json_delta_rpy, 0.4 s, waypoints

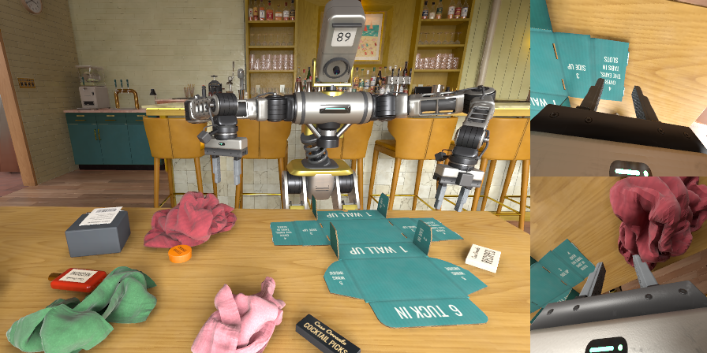R 406 -386 163, 0 0 -100, -37 -93 0, 50. L 425 272 74, -2 -10 -99, 14 99 -10, 50. Base. Camera 1191 -316 402, -96 5 -28, 5 100 0

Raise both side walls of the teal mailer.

{"right": {"position": {"x": 20.9, "y": 121.8, "z": -73.5}, "rotation": {"roll": 4.8, "pitch": -1.3, "yaw": 25.1}}, "left": {"position": {"x": -0.2, "y": -0.2, "z": 0.5}}}
